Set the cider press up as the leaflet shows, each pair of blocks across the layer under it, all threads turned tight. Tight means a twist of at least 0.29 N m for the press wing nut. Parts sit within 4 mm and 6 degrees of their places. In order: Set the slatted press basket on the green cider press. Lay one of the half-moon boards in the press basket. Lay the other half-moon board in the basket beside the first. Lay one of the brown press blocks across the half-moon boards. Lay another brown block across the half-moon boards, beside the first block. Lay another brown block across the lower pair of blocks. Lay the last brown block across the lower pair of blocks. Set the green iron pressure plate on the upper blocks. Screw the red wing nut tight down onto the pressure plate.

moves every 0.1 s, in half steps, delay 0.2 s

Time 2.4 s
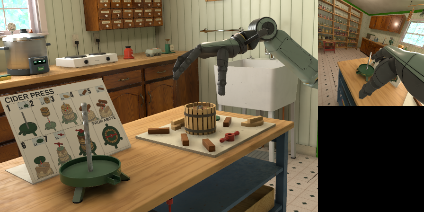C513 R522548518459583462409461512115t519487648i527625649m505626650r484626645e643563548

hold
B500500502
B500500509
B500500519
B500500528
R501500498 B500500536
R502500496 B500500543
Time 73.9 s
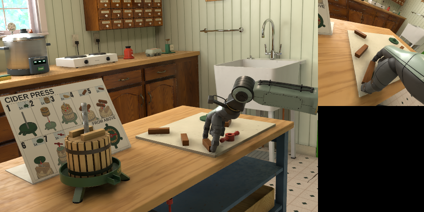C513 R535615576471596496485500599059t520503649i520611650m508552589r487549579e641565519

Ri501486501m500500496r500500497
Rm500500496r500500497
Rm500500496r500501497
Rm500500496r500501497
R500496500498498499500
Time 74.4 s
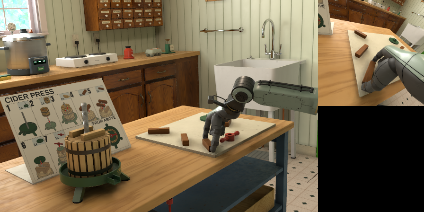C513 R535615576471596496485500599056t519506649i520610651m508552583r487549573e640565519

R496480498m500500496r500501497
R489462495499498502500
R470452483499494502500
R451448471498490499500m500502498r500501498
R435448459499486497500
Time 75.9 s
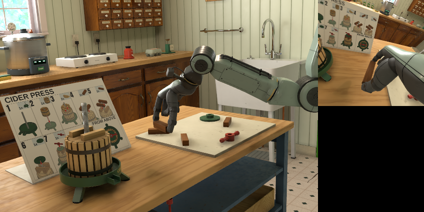C513 R491587550475596486453501588057t519506649i520610651m508554576r487551567e604562525

R415462449499480502500
R413464448499480502500
R413464448499482502500
R416466447499484502500
R421468451499484502500
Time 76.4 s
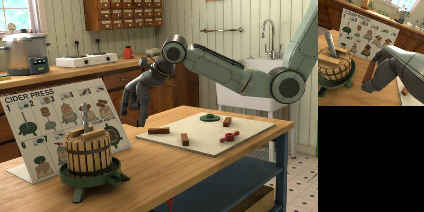C513 R467577535478596481437501578057t519506649i520610651m508554576r487551567e583554524

R431476458499486502500
R443484465499490502500
R462496477
R478504486499498502500
R492506494
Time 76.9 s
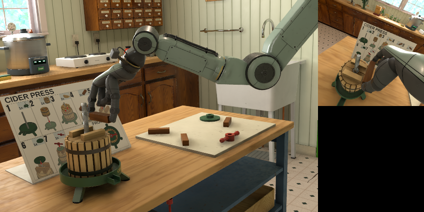C513 R446570523481596478427501568057t519506649i520610651m508554576r487551567e565542521

hold
R501502503
hold
hold
hold
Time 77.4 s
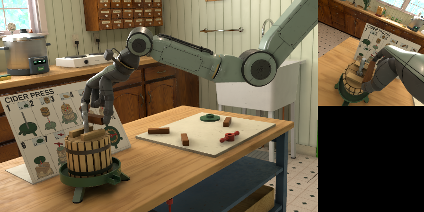C513 R443570521480595478426501568057t519506649i520610651m508554576r487551567e563540520

R500500500
hold
R501500498
R500504496502500501500
R499510491504500502500
R499512491504502502500
R498512495t502514500
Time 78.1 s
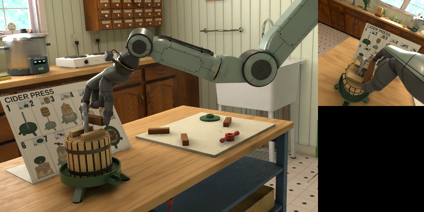C513 R443571520480596478426500568057t519506649i520610651m508554576r487551567e563540520

R498510499
R500508500
hold
hold
R500500500
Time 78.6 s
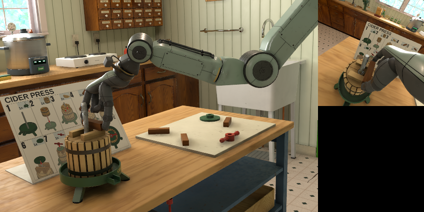C513 R443574520479596480427499568057t520506649i520610651m508554576r487551567e564540519

hold
Rt500510500i500489501
Rt500503500i500496500
R500498500t500499500i500501500
hold
Ri500501500
Rt500499500i500501500
R500496500t500497500i500503500
